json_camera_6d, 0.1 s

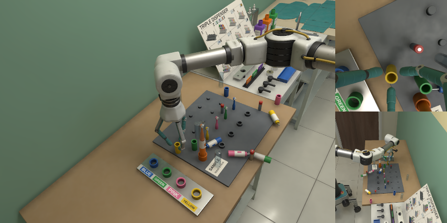R 34 118 907, 12 73 67, 99 -3 -14, 34, tips 0 -23 200, 20 12 200, -20 12 199. Base. Camera 1610, -11 -73 -67
{"arm": {"position": [0.034, 0.118, 0.907], "rotation": [0.078, -0.681, 0.728, 0.990, -0.033, -0.136], "gripper": 0.034, "thumb": [0.000, -0.023, 0.200], "index": [0.020, 0.012, 0.200], "middle": [-0.020, 0.012, 0.199]}, "base": [0.000, 0.000, 0.000]}

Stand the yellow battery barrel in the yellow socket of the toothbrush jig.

{"arm": {"position": [0.036, 0.126, 0.914], "rotation": [0.077, -0.681, 0.728, 0.990, -0.032, -0.135], "gripper": 0.034, "thumb": [0.000, -0.024, 0.200], "index": [0.020, 0.012, 0.200], "middle": [-0.021, 0.011, 0.199]}, "base": [0.000, 0.000, 0.000]}
